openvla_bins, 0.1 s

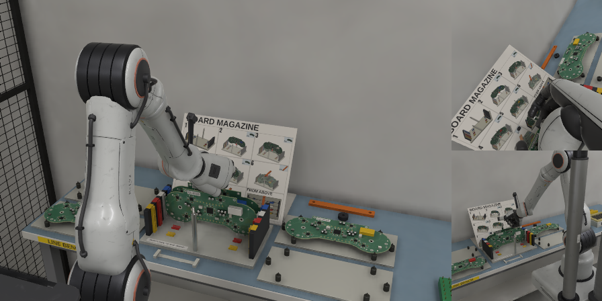R -67 40 1487, -33 0 94, 91 27 32, 31, tips 23 30 160, 23 102 157, 9 62 106, -14 57 94, -31 55 84. Base. Camera 920, -1 -89 -45

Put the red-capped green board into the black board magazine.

121 127 131 118 121 129 55 127 128 133 128 126 127 128 128 128 128 128 128 128 128 128 128 128 128
